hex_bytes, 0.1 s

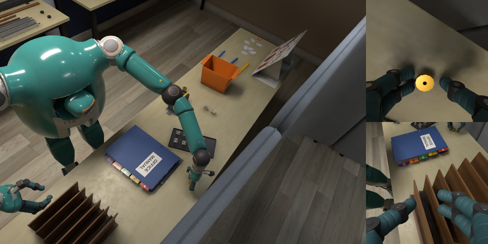R -340 882 329, 51 73 44, 62 4 -79, 29, tips 0 -24 145, 12 23 146, -12 23 146. L 215 1135 523, 0 100 -1, -15 -1 -99, 34, tips 0 26 145, 12 -25 146, -12 -25 146. Base. Camera 1152, 12 78 61, 99 -15 0

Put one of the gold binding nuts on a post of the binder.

800800800800800800C498008008008008008008008008008057F9808800800800C298007DE7FD80082B7FE80082B7FE800800800
